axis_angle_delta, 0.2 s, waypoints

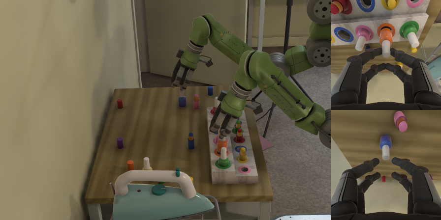R 584 -253 101, 43 3 -90, -8 100 0, 25, tips 18 -21 146, 18 20 146, -18 20 146, -18 -20 146. L 455 129 132, 42 -4 -91, 11 99 1, 10, tips 18 13 146, 18 -13 145, -18 -5 142, -18 5 142. Base. Camera 530 1343 946, 6 -85 -52, -100 -4 -5

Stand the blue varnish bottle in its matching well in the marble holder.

right position: 0.0 0.1 -0.5; rotation: 0.03 0.11 0.99 0.5; gripper: 2.0; thumb: 0.0 0.3 0.0; index: 0.0 -0.5 -0.1; middle: 0.0 -0.5 -0.1; ring: 0.0 0.5 -0.1
left position: 0.0 0.1 -0.3; gripper: 0.0; thumb: 0.0 -1.8 -0.8; index: 0.0 2.6 -1.3; middle: 0.0 1.7 -0.9; ring: 0.0 -1.7 -0.9
base: 0.0 0.0 0.0
